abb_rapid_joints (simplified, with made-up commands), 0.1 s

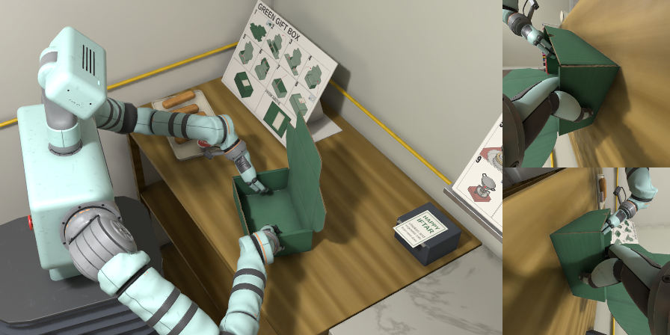R joints 40 50 -54 113 50 -43 -15, 473 -94 42, 59 2 -81, 7 99 8, 6, tips 12 40 103, 17 58 104, 3 59 103. L joints 28 40 -30 104 72 -64 -48, 503 147 27, 58 5 -81, 1 100 7, 5, tips 8 -37 103, 17 -53 104, 4 -55 104. Torso joints 268. Base. Camera 66 -1131 1372, 22 69 -69, 95 -32 -2
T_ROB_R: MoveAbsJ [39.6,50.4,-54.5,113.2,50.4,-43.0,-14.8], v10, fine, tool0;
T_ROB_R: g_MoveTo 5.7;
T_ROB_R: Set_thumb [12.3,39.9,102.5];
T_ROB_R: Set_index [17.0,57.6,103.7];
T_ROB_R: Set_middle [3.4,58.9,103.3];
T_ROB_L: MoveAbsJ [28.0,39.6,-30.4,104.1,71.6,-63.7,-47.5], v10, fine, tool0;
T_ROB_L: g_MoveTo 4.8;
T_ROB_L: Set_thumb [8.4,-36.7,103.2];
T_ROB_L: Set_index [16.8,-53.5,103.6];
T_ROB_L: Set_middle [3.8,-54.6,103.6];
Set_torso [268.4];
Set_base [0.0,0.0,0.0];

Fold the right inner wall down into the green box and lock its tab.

T_ROB_R: MoveAbsJ [39.9,49.8,-54.8,112.8,50.4,-43.1,-14.9], v30, fine, tool0;
T_ROB_R: g_MoveTo 0.1;
T_ROB_R: Set_thumb [18.5,69.9,81.6];
T_ROB_R: Set_index [17.0,45.7,100.7];
T_ROB_R: Set_middle [3.4,55.9,102.3];
T_ROB_L: MoveAbsJ [27.9,39.1,-30.7,103.0,71.3,-62.8,-49.0], v50, fine, tool0;
T_ROB_L: g_MoveTo 0.0;
T_ROB_L: Set_thumb [15.1,-55.3,95.4];
T_ROB_L: Set_index [16.8,-49.3,102.6];
T_ROB_L: Set_middle [3.8,-52.8,103.2];
